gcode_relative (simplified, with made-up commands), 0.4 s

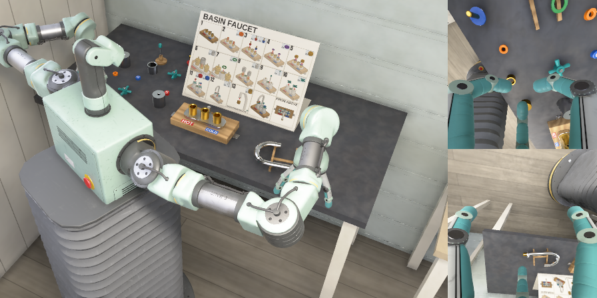R 376 -454 1108, 0 0 -100, 0 100 0, 142, tips 0 -82 147, 71 41 147, -71 41 147. L 286 497 954, 7 -5 -100, 84 55 3, 36, tips 0 26 132, 22 -13 133, -23 -13 133. Base. Camera -464 -991 2205, 49 51 -71, 74 -67 3

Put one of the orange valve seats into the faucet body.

T2 G91 G1 X-26.7 Y11.9 Z-31.9 A1.7 B2.3 C-5.2 S36.1
